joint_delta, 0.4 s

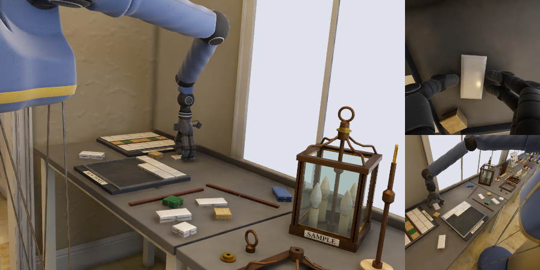R joints 83 15 -119 68 -59 4 -91, 869 -80 11, 0 0 -100, -54 -84 0, 54, tips 0 -39 163, 15 37 164, -15 38 164. Torso joints 854. Base. Camera -726 -1179 553, 83 52 -22, 54 -84 6

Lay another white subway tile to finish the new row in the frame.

R500500500500501500500495t500503497i500496496m500496496 B500500500
